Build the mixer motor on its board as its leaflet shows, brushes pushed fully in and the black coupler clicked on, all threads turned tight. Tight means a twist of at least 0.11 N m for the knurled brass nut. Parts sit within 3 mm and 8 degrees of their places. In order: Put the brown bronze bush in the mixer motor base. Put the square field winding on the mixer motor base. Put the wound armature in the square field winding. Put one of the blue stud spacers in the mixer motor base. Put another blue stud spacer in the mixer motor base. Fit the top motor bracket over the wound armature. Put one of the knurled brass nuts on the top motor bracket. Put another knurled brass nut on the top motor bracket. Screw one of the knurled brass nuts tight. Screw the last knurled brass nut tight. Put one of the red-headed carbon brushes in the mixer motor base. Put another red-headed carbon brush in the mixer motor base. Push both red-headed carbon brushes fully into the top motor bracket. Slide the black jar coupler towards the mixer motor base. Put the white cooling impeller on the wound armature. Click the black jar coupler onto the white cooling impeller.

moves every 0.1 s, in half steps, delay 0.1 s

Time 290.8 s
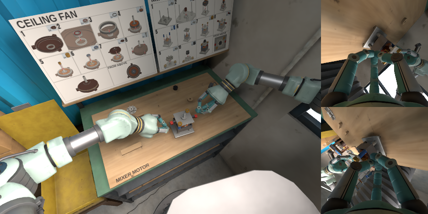C555 R544644346437571468571535439001t500499645i511490647m509507639e631586316 L503644325564570532492465593000t500507644i506497646m495496645e418584257

Lm501501499
Rt500497501 Li498501499
hold
Lt500499500m502501499
Rt500498501i490507498m489497505
Li497501499m503501499
hold
Lt500498500
hold
Li496501499
Li496501499
Lm503502499
Lm504502499
Lt500498499
hold
Rm489498505
Li496501498
hold
R501498497499502503500t500497501i492503498m491502505 L497496497m503501498
R503498497495504510500t500491502i497506500m487505506 L486496497t500503500i502498499m498498499
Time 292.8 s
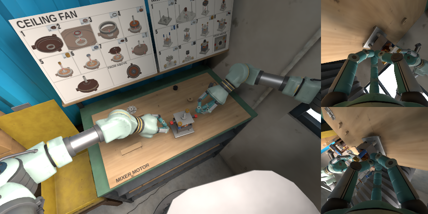C555 R544644346437571468571535439001t500499645i511490646m509506639e631586316 L503644325564570532492465593000t500508645i507496647m494495647e418584257

R506500493493506520500t500484502i504510500m480509506 L480498499490488495500t500509501i508494501m491494501
R509502490490510530500t500481503i508513501m478510506 L487498499463460482500t500511501i511492501m489493501
R511502489488512537500t500485502m482502503 L495498498439434470500i509494501m491495501e501486508
R511502489485512540500i503510500 L501496497428420463500i504498500
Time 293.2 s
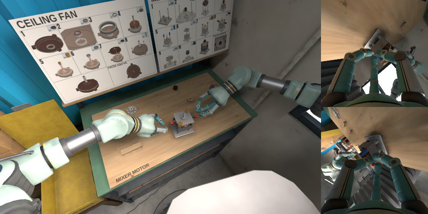C555 R545644345429562468564540435014t500486646i514498646m493514644e633590313 L501644325564570532482473595016t500515646i513491647m487491647e417583256

R509502490483510541500i500507500m495497501 L501496497426416462500m498500500
R509504490483510539500t500501500i499505500m499498501 L501498497426416462500m500501500
R507504489484508536500t500501500 L501498497423416461500i500501500
R507502489486508531500i500502500 L501498497423416461500e502484512
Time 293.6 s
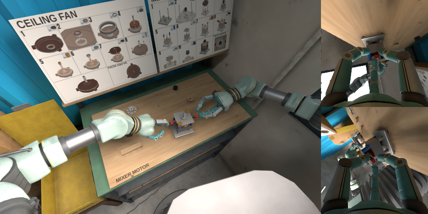C555 R546644344413538468548547426024t500480647i517507647m482512646e636599307 L501644325564570532435525572024t500519646i517489647m483489647e417580257

R503500492490504523500m501499500 L501496497423416461500
R502498495494502513500 L501498497424416463500i499501499m501501499
Rm500499500 L501496497434426467500
R501496497t500501500m500499500 L501498497460454479500
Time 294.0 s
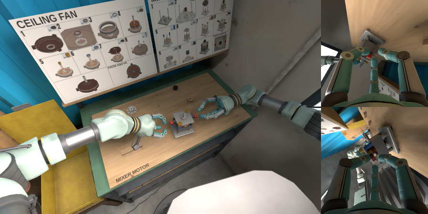C555 R547644343408521469538549421023t500480647i516509647m483511647e635606304 L501644325564570532424565508023t500519646i517490647m483490647e417577259

Rm500499500
hold
hold
Rt500503500i497499500m502499500 L502498499501502491500t500498500i499501500m501501500
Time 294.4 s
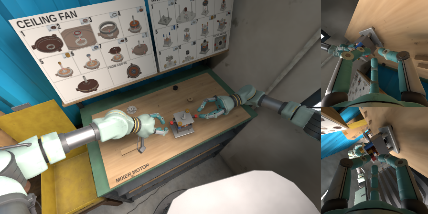C555 R547644343407521469538548421022t500481647i517509647m483510647e635606304 L501644325564570532432571481022t500519646i516490646m484490646e417576259

Rt500505500i495498500m504497500 L502500499504504481500t500496500i497502500m503502500
Rt500505500 L503502501506504470500
Rt500505500i495497500m504497500 L501502504507504463500t500496500i496502500m504502500
Rt500505500i495497500m504498500 L503502503508504459500t500496500i496502500m504502500
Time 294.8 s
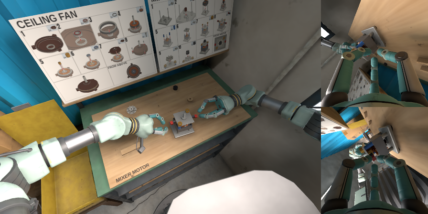C555 R547644343407521469538548421014t500486647i513508647m486508647e635606304 L501644325571563532439577483016t500516646i514492646m486492646e417582256

Rt500505500i495497500m505498500 L503502503508506459500t500496500i496502500m504502500
Rt500505500i495497500m505498500 L504502505508506459500t500496500i496503500m504503500
Rt500505500i495497500m505497500 L505500507510504458500t500496500i496503500m504503500
Rt500504500m505497500 L504500505509502462500t500496500i496503500m504503500e543580479
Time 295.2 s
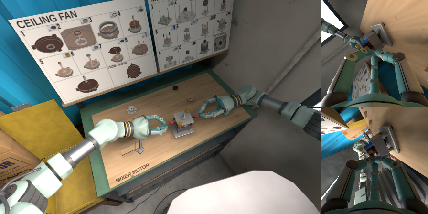C555 R547644343407521469538548421003t500492647i508505647m491506647e635606304 L502645326586541531461591488007t500511646i510494646m490494646e420600248

Rt500503499i496497498m503498499 L504500500508502469500t500496500i496502500m504502500e543568484
Rt500506497i492495495m506496496 Lt500496500i496502500m504502500
Ri493496496m506496496 L501498497502500493500t500497499i496502498m504503498
Rt500506497i493495496 Lt500495498i494504497m506504497
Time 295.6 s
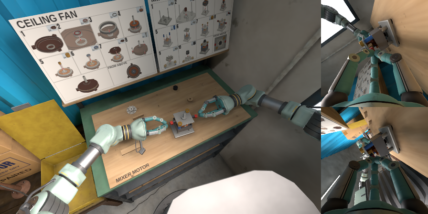C555 R547644343407521469538548421000t500493648i506504648m493504647e635606304 L503645327593521531480598493000t500508647i507496648m493496648e427612244

Li493504496m507504496
Li494504497
hold
Ri493496496
R499496496t500505497 L502498499
R496498495 L504498500e510510505
R492498495i494496496 L509498501e515514505
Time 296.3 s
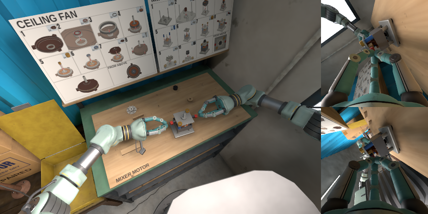C555 R547644343407521469538549421000t500493647i506504648m493504647e635606304 L503645327593521532481598493000t500507647i507496647m494496647e427612244

R487498494 L513498501e515516507
R484496491501500502500 L518496502e516514509
R484496491i494497497 L520496503e517514511
R483496489t500504498 L519496504e519514510
